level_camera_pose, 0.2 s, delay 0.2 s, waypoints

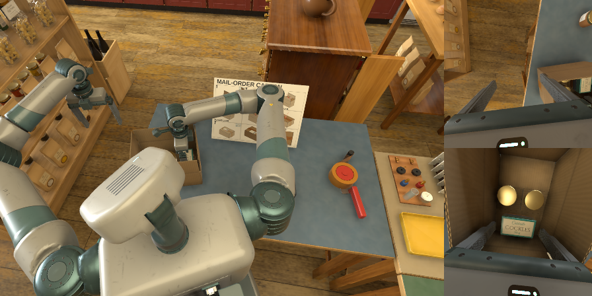R -172 923 593, 0 100 0, -12 0 99, 122. L -502 791 674, 0 100 0, 99 0 12, 122. Base. Camera 1029, -1 82 57, 100 2 0
R457731398500600500488500599122 L374698419500600500599500512122 B500500500

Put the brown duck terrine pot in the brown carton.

R457703401500600500489500599122 L375698419
